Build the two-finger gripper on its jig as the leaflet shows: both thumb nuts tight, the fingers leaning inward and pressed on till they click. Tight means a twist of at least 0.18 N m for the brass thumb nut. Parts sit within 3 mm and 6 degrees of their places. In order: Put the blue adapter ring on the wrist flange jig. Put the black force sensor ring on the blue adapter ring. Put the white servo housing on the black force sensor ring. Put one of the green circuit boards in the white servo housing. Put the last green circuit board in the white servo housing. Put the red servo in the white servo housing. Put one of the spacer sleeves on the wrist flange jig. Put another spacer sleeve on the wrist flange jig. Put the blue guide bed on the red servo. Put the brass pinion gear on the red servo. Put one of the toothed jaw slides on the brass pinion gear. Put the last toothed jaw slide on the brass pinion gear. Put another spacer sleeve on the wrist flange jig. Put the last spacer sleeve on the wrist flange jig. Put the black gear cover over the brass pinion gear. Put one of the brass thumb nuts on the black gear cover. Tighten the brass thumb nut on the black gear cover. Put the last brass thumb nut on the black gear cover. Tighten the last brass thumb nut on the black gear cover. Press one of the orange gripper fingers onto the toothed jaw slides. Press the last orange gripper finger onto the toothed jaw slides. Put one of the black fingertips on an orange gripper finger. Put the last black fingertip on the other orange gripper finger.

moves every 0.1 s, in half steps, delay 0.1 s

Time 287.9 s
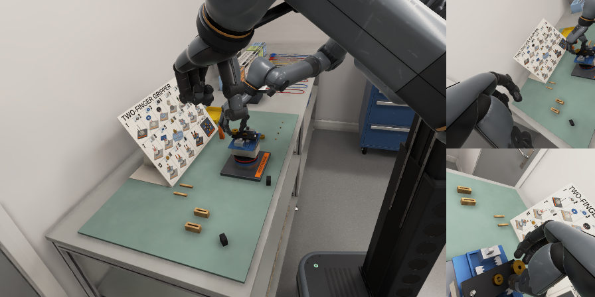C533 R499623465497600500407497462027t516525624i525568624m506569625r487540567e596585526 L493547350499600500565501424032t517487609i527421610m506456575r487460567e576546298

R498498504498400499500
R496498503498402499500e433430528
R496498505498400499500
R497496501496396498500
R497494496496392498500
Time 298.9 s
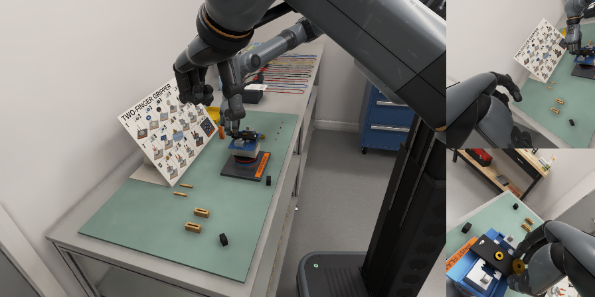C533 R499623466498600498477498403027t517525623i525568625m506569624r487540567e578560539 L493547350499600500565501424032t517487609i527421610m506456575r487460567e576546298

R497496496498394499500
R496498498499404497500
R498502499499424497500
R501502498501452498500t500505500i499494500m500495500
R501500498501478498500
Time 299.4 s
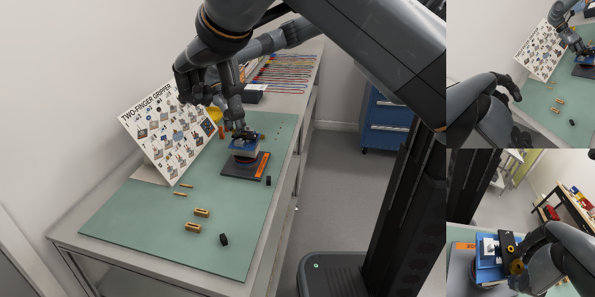C533 R499623466501600496557496418027t517525623i525568625m506569624r487540567e559561527 L493547349500600500565500424032t517487609i527421610m506456575r487460567e576546298

Ri499494500m500495500
Rt500499500i500499500m500495500
Rm500495500
Ri500499499m500495500
Rt500504499i500496499m500499500
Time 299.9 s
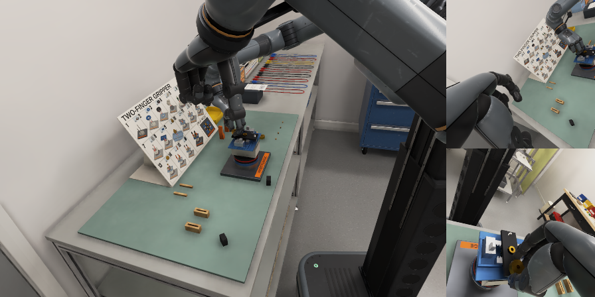C533 R499623465502600497561496421020t517526624i525564625m506561625r487540567e556561525 L493547350499600500565500424032t517487609i527421610m506456575r487460567e576546298

Rt501509498i499494499m500498499r500500498
Rt501513497i499493498m500497498r500500497
Rm500496498r500500497
R501500503500512500500i499492498r500500497
R502500501502534501500r500500497
R502500501502562501500m500495498r500500497
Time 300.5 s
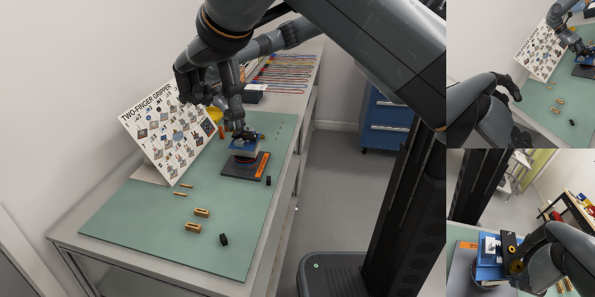C533 R499623466502600497558496419017t516528623i525563625m506560624r487540563e557561526 L493547350500600500565500424032t517487609i527421610m506456575r487460567e576546298

R501500503499588502500t502513497r500500497
R501500503499602502500r500500497e580488554
R501502503499604502500t503514496i499491497m500494497
R504502502499602502500t503516496i499490497m500493497r500501498e580504532
R504502500500598500500e579534511
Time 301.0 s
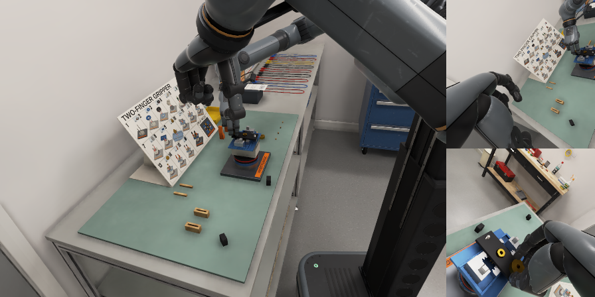C533 R499623466499600497482497402016t516529623i525563625m506560624r487540558e574560538 L493547350500600500565501424032t517487609i527421610m506456575r487460567e576546298

R503502499499594502500t503515496r500501499
R504500497499596502500r500501499
R504500497499598502500
R502500496499602502500
R502500496502606501500
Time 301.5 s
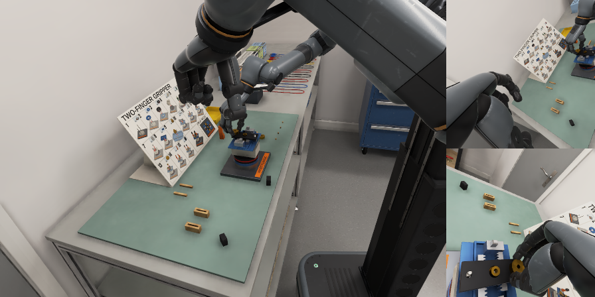C533 R499623466497600498411497454016t516529623i525563625m506560624r487542557e592575534 L493547350500600500565500424032t517487609i527421610m506456575r487460567e576546298

R502500496502608501500
R502500496502610501500
R500500496502610501500
R500500496503606499500t503512497i499492498m500494498r500501500
R500500496503588499500t501505499i500497499m500498499e453524404
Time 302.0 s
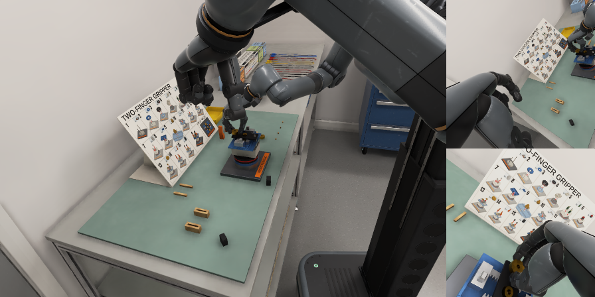C533 R499623466496600501414496551016t516529623i525563625m506560624r487542556e592597507 L493547350500600500565500424032t517487609i527421610m506456575r487460567e576546298

R500500496503564499500t500499500i500501500m500501500r500499500
R500500496501536498500i500501500m500501500r500499500
Rt501499500i500502500m500501500
Rt501498500i500502500m500501499
Rt501495500i501506500m500505499r500500501
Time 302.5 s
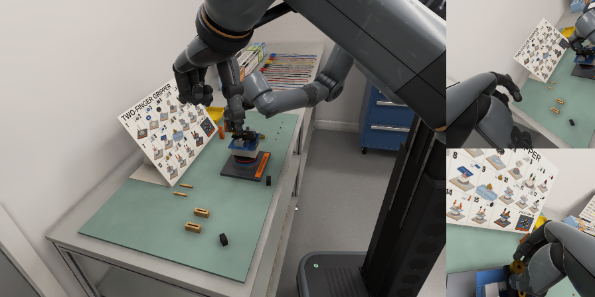C533 R499623465498600503450496586021t515527624i525565625m506563625r487542556e585600491 L493547350500600500565500424032t517487609i527421610m506456575r487460567e576546298

Rt501496500i500504499m500506499r500499505
Rt501500500m500505500r500500506
R500498500500498500500m500502501r500499506
R500498500500480500500r500499505
R500496500500456500500i500499500m500499500r500499504
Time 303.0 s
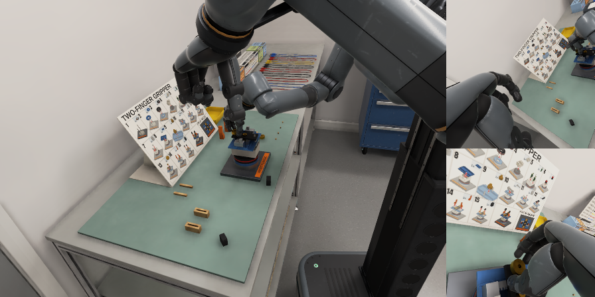C533 R499623465498600503449496586029t517524624i526569624m506569624r487541563e585600491 L493547349500600500565501424032t517487609i527421610m506456575r487460567e576546298

R501498503500428500500e533484583
R503498504500404500500
R503500504500394500500
R502500501497392501500e535440612
R502498501497392501500
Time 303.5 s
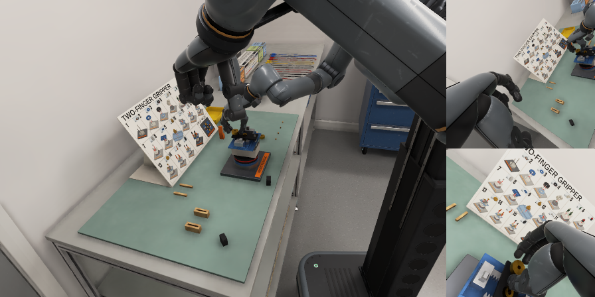C533 R499623465497600502405496531027t517525624i525568624m506569625r487540566e594594512 L493547350499600500565501424032t517487609i527421610m506456575r487460567e576546298

R500498500498392499500
R499498502498396499500
R499500502498400499500
R498498504498404499500
R496498505498406499500
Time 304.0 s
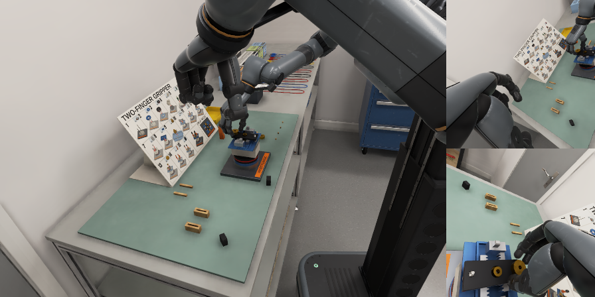C533 R500623465497600499422497437027t517525624i525568624m506569625r487540566e590571537 L493547350499600500565501424032t517487609i527421610m506456575r487460567e576546298

R496498505498406499500e433456501
R497496501496402498500
R498494499496396498500
R497496496499394497500
R497498496499400497500
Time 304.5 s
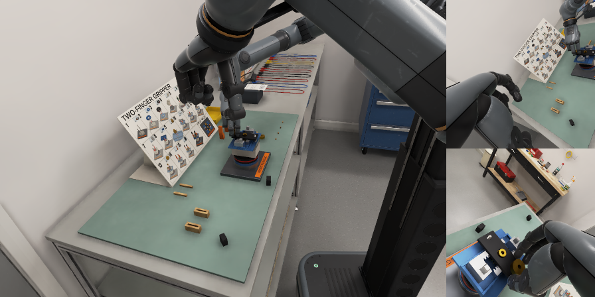C533 R499623466499600497503497400027t517525624i525568624m506569625r487540566e571561536 L493547350499600500565500424032t517487609i527421610m506456575r487460567e576546298

R499500497499420497500
R500502500501446498500t500505500i500496500m500496500
R500502500501474498500m500495500
Rt500505500i500496500m500495500
Rt500499500i500496500m500495500
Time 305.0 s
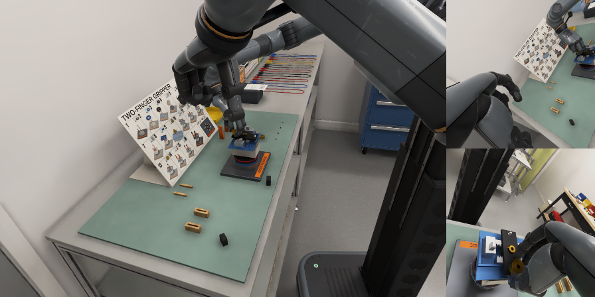C533 R499623466502600497561496421022t517527624i525565625m506565625r487540566e556562525 L493547349500600500565500424032t517487609i527421610m506456575r487460567e576546298

Ri500500501m500495500
Ri500501500m500495500
Rt501511498i500496499m500498499
Rt502521494i499491497m500494496r500500497
R501500503500508500500t502516496i499493498m500496497
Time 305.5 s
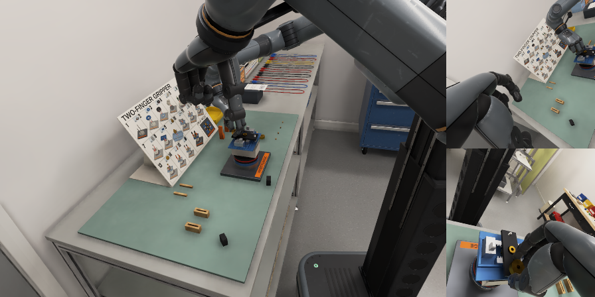C533 R499623466502600497561496421018t516528624i525563625m506561625r487540566e556562525 L493547349500600500565501424032t517487609i527421610m506456575r487460567e576546298

R502500501499528502500t502515496i499493498m500495498r500500497
R503498499501552503500t503518495i499491497m500493497r500500497
R503498499502576501500t503520494i499490497m500491496r500500497
R503500499500592500500t504523492i499489496m500490495r500500497
R502500501497600501500t505526491i499488496m500489495r500500497e578486549
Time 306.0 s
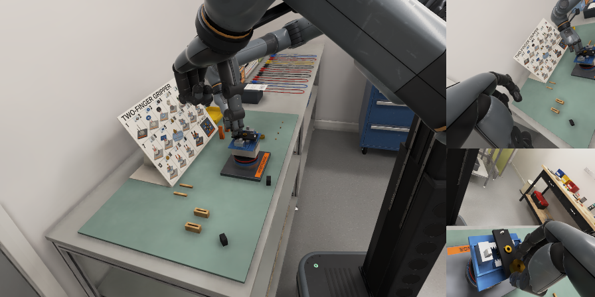C533 R499623466500600497528497404016t515529623i525563624m506561624r487540561e565562531 L493547350500600500565500424032t517487609i527421610m506456575r487460567e576546298

R502500501499600502500t505527490i499487496
R503500499500596500500r500501498
R504500497499590502500t506526490i499486495e564524511
R502500496499590502500
R502498496499592502500m500488494r500501499
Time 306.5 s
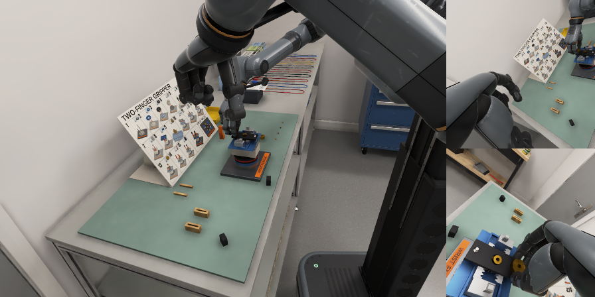C533 R499623466498600498442498419015t514530623i525563625m506561624r487541558e583562540 L493547350500600500565501424032t517487609i527421610m506456575r487460567e576546298

R502498496499596502500
R502498496501600503500
R500498496501602503500
R500498496502600501500
R500498496502584501500t510526491i499487496m500487494r500501499
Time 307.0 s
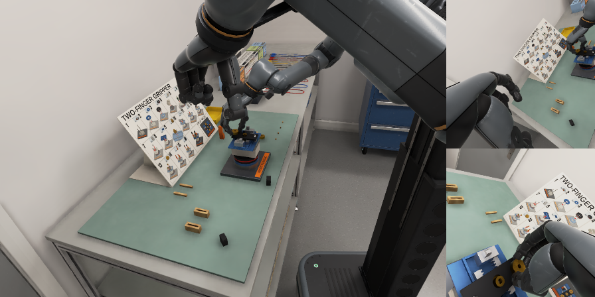C533 R499624466497600499400497495015t513530623i525563624m506562624r487542557e594585526 L493547350500600500565500424032t517487609i527421610m506456575r487460567e576546298

R499498497502562501500
R501498498502534501500
hold
R499498497500504500500
hold
